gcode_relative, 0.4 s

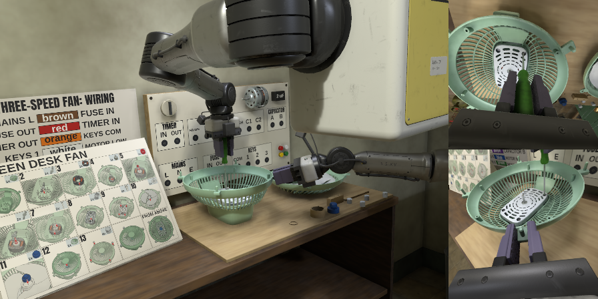R 405 -156 133, 74 62 -26, 65 -76 0, 16. L 571 -95 193, 0 0 -100, -14 -99 0, 22. Base. Camera -314 591 431, 77 -60 -20, -62 -78 -6

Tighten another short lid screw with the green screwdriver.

T1 G91 G1 X0.0 Y0.0 Z0.0 A0.0 B0.0 C0.0 S8.8
T2 G91 G1 X0.0 Y0.0 Z0.0 A0.1 B0.1 C-7.6 S14.0
